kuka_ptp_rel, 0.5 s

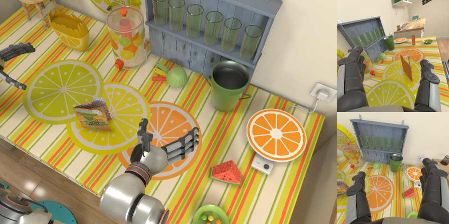R joints 16 64 53 116 -104 90 -96, 451 -539 463, 96 2 -28, 7 -98 17, 126, tips 0 -75 145, 23 74 147, 0 74 147, -23 74 147. L joints 36 31 -15 124 -100 58 -121, 499 68 335, 44 -89 -9, -86 -39 -32, 126, tips 0 76 145, 23 -74 147, 0 -74 147, -23 -74 147. Torso joints 587. Base. Camera 125 -714 1174, 45 24 -86, 47 -88 0

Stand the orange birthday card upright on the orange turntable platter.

R: PTP_REL {A1 0.22, A2 0.53, A3 -0.14, A4 0.63, A5 0.16, A6 0.13, A7 0.86}
L: PTP_REL {A1 -0.56, A2 0.42, A3 0.65, A4 0.27, A5 0.71, A6 -0.17, A7 -0.41}
SET_base({forward -4.0, left -121.4, turn_left 6.64})
